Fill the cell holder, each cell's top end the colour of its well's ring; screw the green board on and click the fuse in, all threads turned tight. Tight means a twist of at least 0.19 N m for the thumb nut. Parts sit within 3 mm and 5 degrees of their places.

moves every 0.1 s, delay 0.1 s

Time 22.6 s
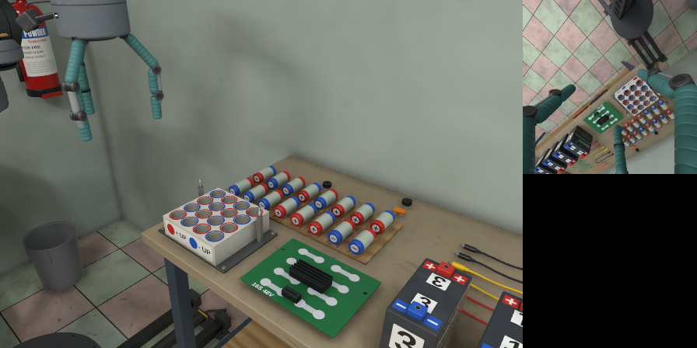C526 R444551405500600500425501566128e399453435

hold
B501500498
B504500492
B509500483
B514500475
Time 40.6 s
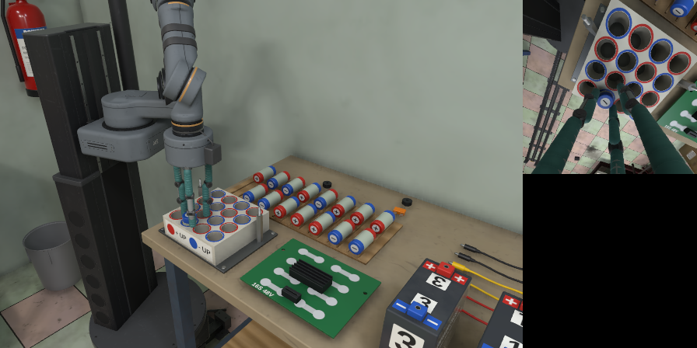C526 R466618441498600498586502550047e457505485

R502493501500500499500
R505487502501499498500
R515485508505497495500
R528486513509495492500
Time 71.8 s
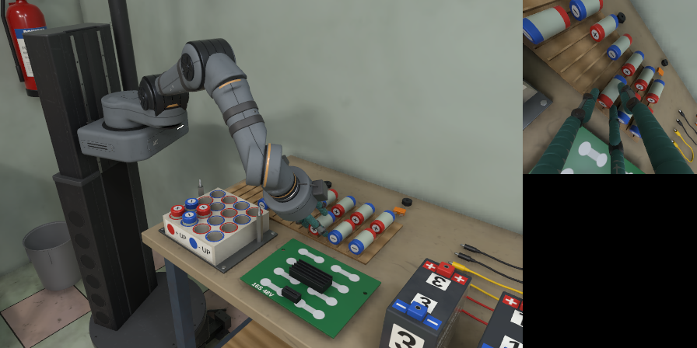C526 R537629447543576549550435557039e479537449

R499490501499501500500
R495475502497501502500
R488460504494500506500
R477449508488499511500
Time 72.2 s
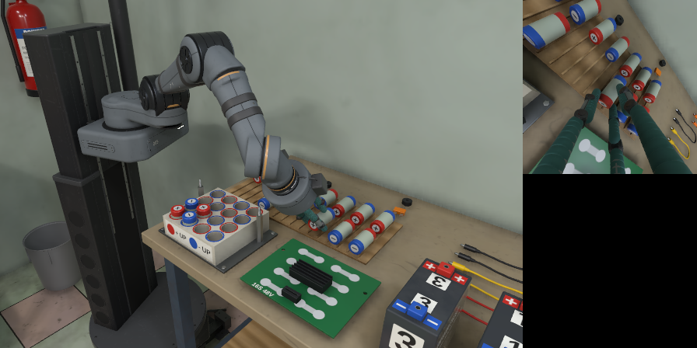C526 R536621447542578546552438559038e477527455

R467446512483499516500
R459456514479500520500e487454565
R456471514478500522500e490466565
R455487514477500522500
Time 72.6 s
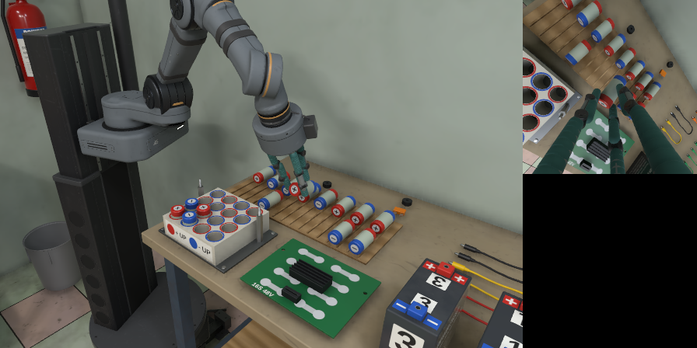C526 R521601452522595521563470571037e470506482

R454498513477499523500
R453503513477499523500
R453503512476500522500
R453503512476500522500
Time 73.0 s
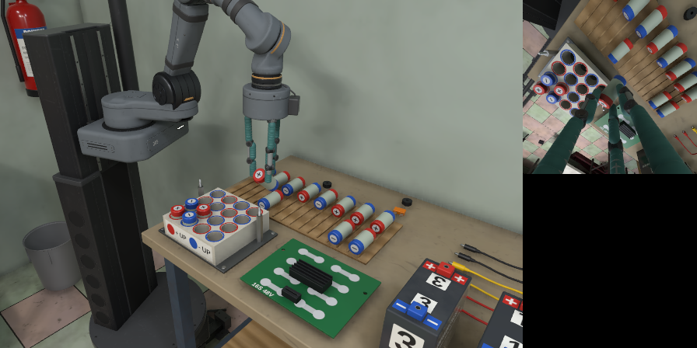C526 R501600458490599487565516574037e468500504

R453504512476500522500
R454505511477500522500
R457505510478500521500
R466509507482500516500
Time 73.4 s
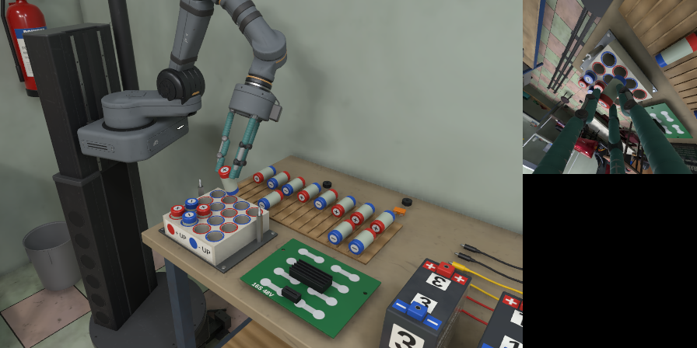C526 R481602463462581455553559561037e474502517

R476513505487500511500
R486512503493501507500
R494508501
hold
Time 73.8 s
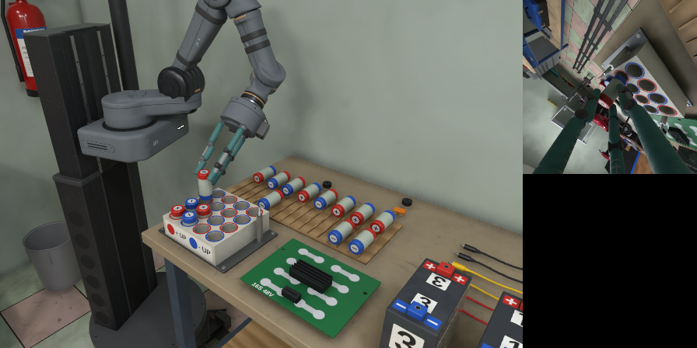C526 R472607465451566443544575549037e483507518

hold
hold
hold
R500502500
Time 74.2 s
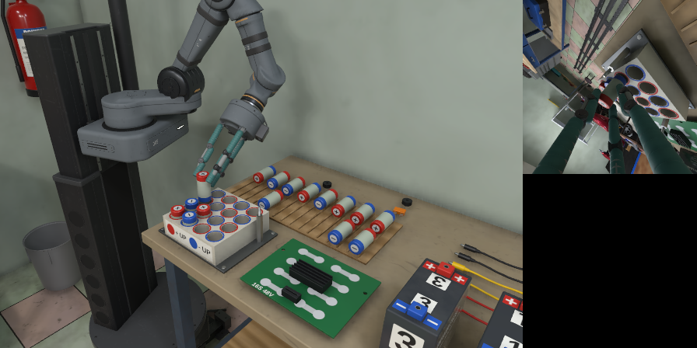C526 R472608465451566444544575550037e483507518

R500503500501499499500
R500504500
R500504500
R500506500501500500500
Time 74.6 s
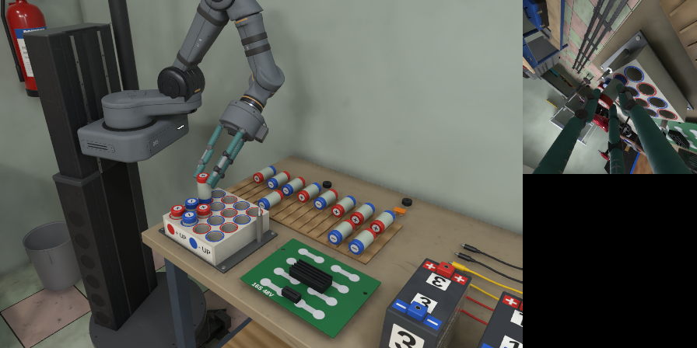C526 R472609465452567444544574551037e483507517

R500509501502501498500
R500509501506501495500
R501508500510500491500
R501508501516500486500
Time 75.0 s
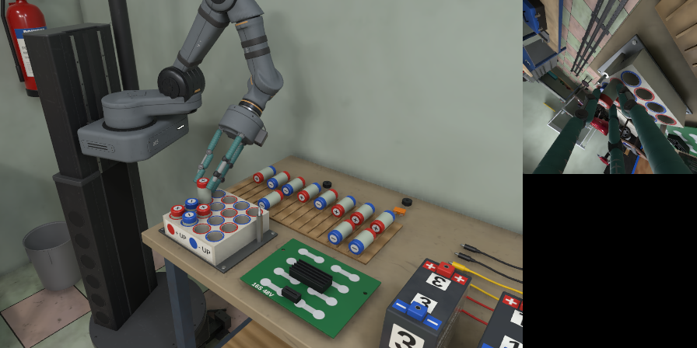C526 R472613465455573449548569555038e480505515

R500507502520500483500
R500507501521500481500e458485491
R500507501522500481500e465491489
R500506501520500482500e474495482
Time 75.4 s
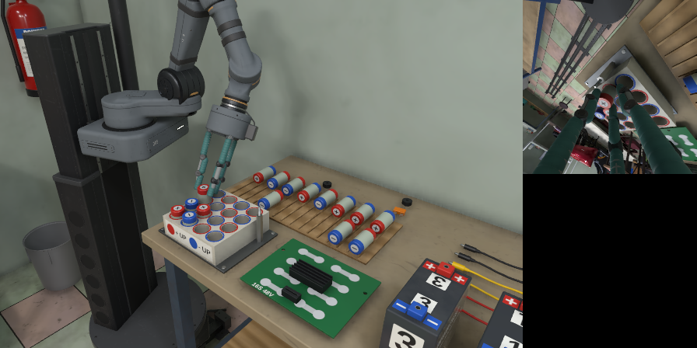C526 R471616465476593473562536570038e463499510

R500506500518500484500e480498477
R501505500515500487500e487500478
R501504500510500491500e493502483
R501502501505500496500
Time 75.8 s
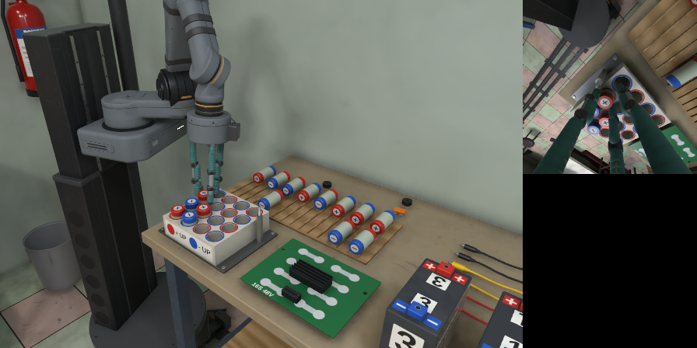C526 R471618464497600495566506575038e457499501

R501501502
hold
hold
hold
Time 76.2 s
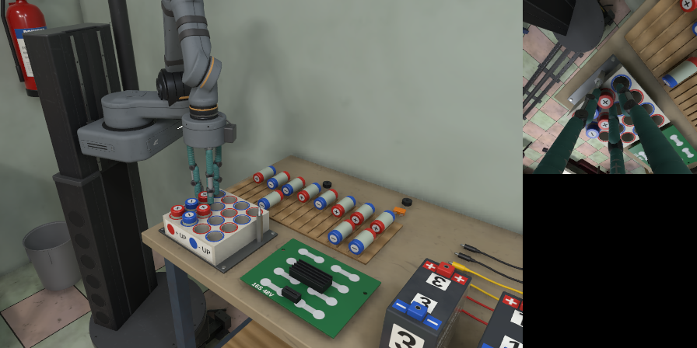C526 R471618464498600497566503575037e457499501

hold
hold
R501500502501498499510
R501500501501496499509
hold
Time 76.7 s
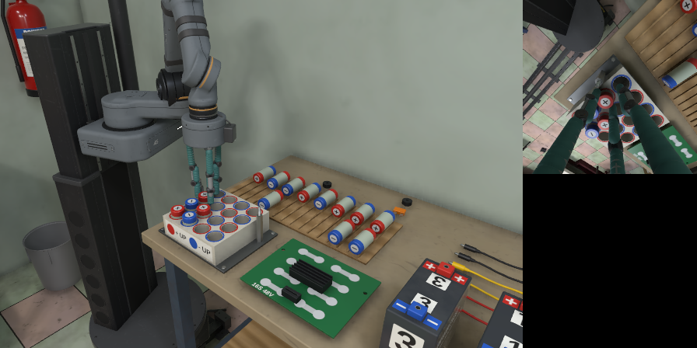C526 R471618464499600498564502577042e457499500

R500499501
R500493501
R502487501501500499500
R510485502505500496500
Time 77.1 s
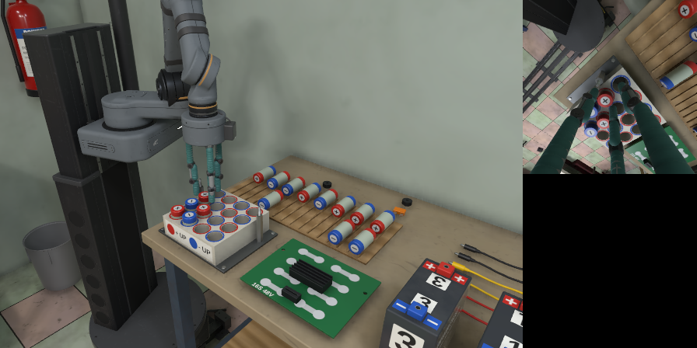C526 R472615464500600498564501577047e456498502

R520487504510501492500
R535491507517501486500
R547496510522501481500
R553504511525501478500
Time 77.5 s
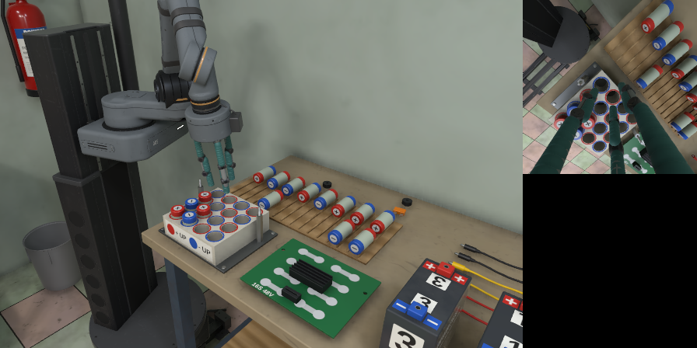C526 R485611468518596521562472573046e456500492

R552510510525501478500
R543517508520501482500
R530520506514501487500
R516516505508501492500
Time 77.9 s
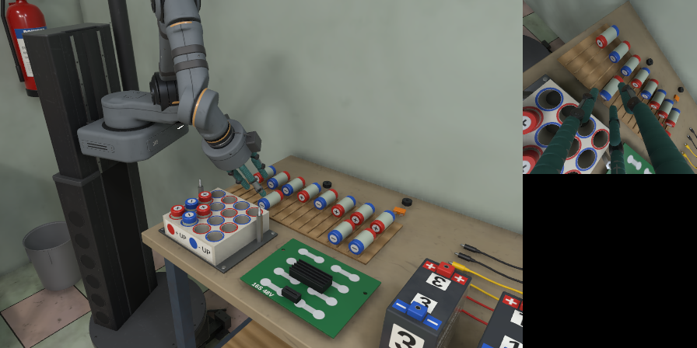C526 R504618471540578548551438559046e462512469

R505510502
R501505501
hold
hold
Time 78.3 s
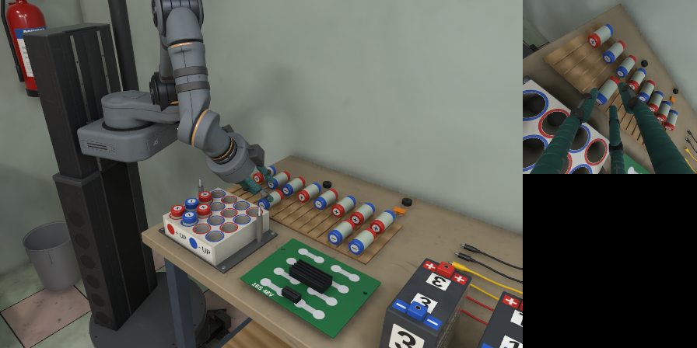C526 R505620472543576549550435557046e463515465

hold
R499501500
R500503501
R501508502
R502513502
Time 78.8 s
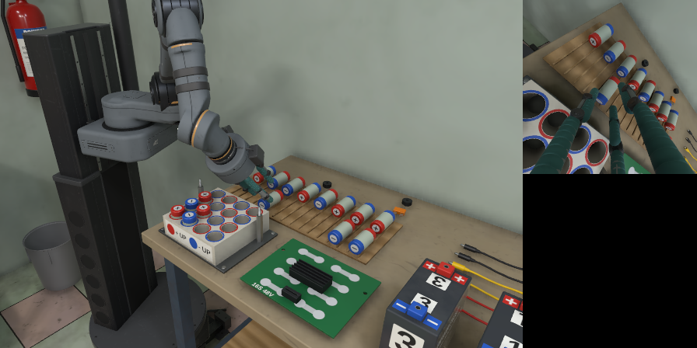C526 R505621472543576549550435557047e464515465

R502515502
R502514502
R502510502
R501505501
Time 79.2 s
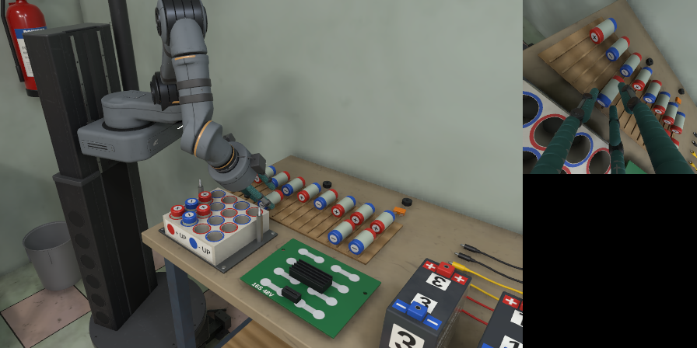C526 R506628473543576549550435557046e466519462

hold
R500500500
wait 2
R500501500500500500481
hold
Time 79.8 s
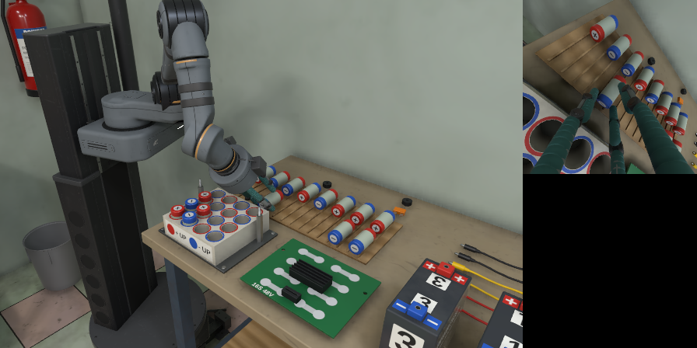C526 R506628473543576549550435557046e466520462

R500501500
hold
hold
hold
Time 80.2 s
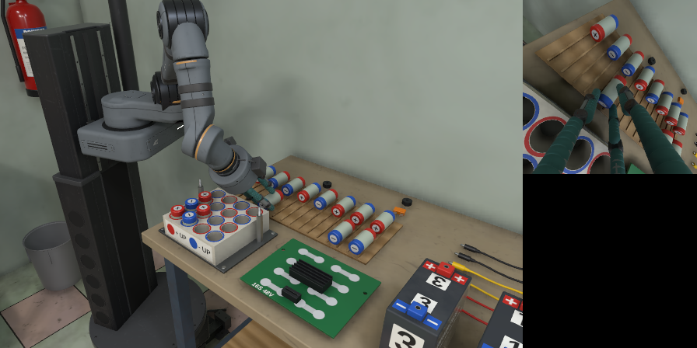C526 R506628473543576549550435557038e466520462

R500496500
R500490500499501501500
R498475497497501503500
R496460492495500506500
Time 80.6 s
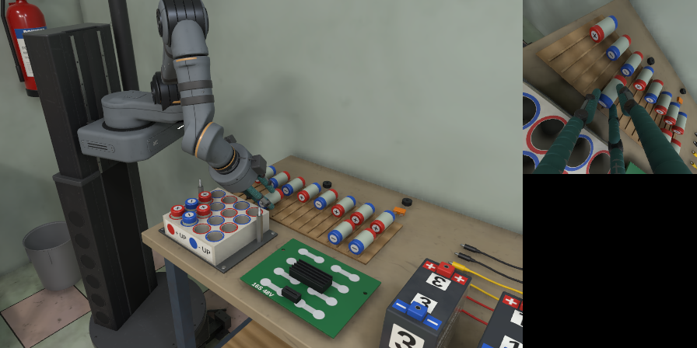C526 R506625473542577548551436558038e465515467

R492450484491500513500
R488448477487501519500
R486458473483501522500
R485471470481502523500
